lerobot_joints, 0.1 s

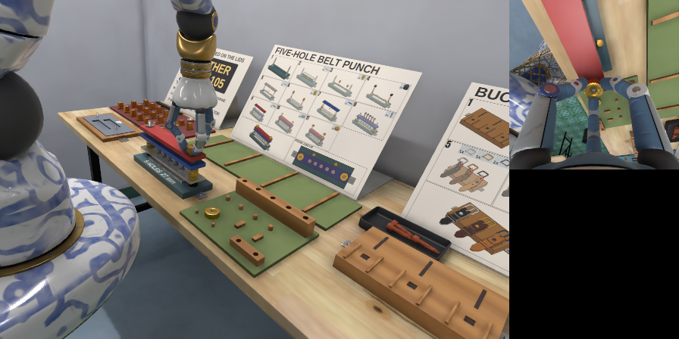R joints 29 18 48 125 -18 45 80, 401 89 114, -1 1 -100, 66 -75 -1, 23, tips 0 -19 146, 16 9 145, -18 9 145. Torso joints 497. Base. Camera 29 -448 386, 66 61 -44, 71 -69 10
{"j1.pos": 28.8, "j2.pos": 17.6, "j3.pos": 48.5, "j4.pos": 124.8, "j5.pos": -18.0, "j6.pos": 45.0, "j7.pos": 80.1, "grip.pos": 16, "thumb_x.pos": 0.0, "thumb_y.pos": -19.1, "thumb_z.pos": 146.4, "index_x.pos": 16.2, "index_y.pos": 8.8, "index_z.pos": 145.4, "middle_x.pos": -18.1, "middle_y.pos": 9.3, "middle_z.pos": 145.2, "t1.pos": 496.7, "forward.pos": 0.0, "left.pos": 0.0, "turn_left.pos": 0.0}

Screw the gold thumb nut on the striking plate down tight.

{"j1.pos": 24.4, "j2.pos": 15.9, "j3.pos": 42.9, "j4.pos": 124.9, "j5.pos": -14.9, "j6.pos": 44.2, "j7.pos": 106.0, "grip.pos": 6, "thumb_x.pos": 1.0, "thumb_y.pos": 2.7, "thumb_z.pos": 134.4, "index_x.pos": -8.5, "index_y.pos": -3.1, "index_z.pos": 129.5, "middle_x.pos": 4.9, "middle_y.pos": -3.6, "middle_z.pos": 130.9, "t1.pos": 496.1, "forward.pos": 0.1, "left.pos": -0.2, "turn_left.pos": 0.0}
